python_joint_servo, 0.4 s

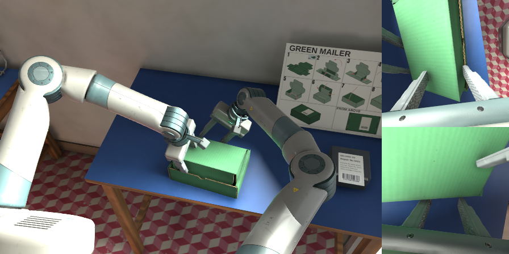R joints 94 25 -104 69 -54 64 37, 723 -61 53, -7 50 -86, 8 86 50, 59. L joints 117 9 -117 104 95 -63 0, 597 -26 104, 26 -1 -96, -96 3 -26, 80. Torso joints 598. Base. Camera -37 -312 1080, 59 25 -76, 32 -94 -6
right.servo_j([1.645, 0.435, -1.822, 1.203, -0.946, 1.115, 0.651])
right.gripper.move(0.059)
left.servo_j([2.037, 0.165, -2.037, 1.824, 1.662, -1.096, -0.006])
left.gripper.move(0.080)
torso.move(0.598)
base.move(0.000, 0.000, 0.000)

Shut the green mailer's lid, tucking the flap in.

right.servo_j([1.645, 0.434, -1.822, 1.201, -0.944, 1.117, 0.652])
left.servo_j([2.074, 0.143, -2.041, 1.925, 1.639, -1.091, 0.145])
left.gripper.move(0.088)
